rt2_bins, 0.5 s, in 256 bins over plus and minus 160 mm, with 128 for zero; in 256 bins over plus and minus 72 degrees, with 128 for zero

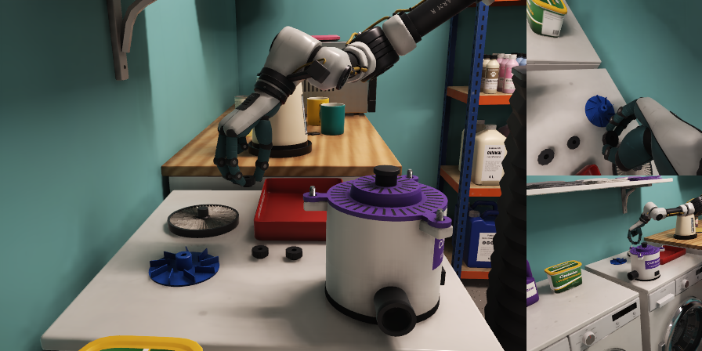R 437 -590 137, 0 1 -100, 78 -63 0, 20, tips 15 28 124, 24 63 125, 6 65 125, -10 43 56, -22 42 51. Base. Camera 1108 -275 354, -88 -38 -28, -38 92 -3

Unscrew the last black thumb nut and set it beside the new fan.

0 127 107 89 128 128 92 240 128 128 128 128 128 128 128 128 128 128 128 128 128 128 128 128 128 128
